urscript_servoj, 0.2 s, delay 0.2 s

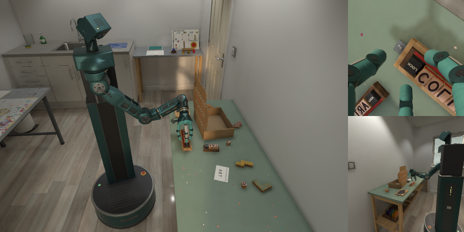R joints -84 37 78 -69 -107 -110, 282 447 84, 40 -9 -91, -89 21 -41, 56, tips 0 -37 160, 31 18 160, -31 18 160. Torso joints 605. Base. Camera 1223 48 929, -79 27 -55, 33 94 -1
servoj([-1.4729, 0.6410, 1.3692, -1.1988, -1.8640, -1.9170])
rq_move(159)
set_thumb([0.000, -0.037, 0.160])
set_index([0.031, 0.018, 0.160])
set_middle([-0.031, 0.018, 0.160])
set_torso([0.605])
set_base([0.000, 0.000, 0.0000])

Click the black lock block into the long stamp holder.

servoj([-1.5600, 0.5745, 1.6048, -1.3361, -1.8465, -2.1356])
rq_move(0)
set_thumb([0.000, -0.086, 0.152])
set_index([0.075, 0.044, 0.152])
set_middle([-0.075, 0.044, 0.152])
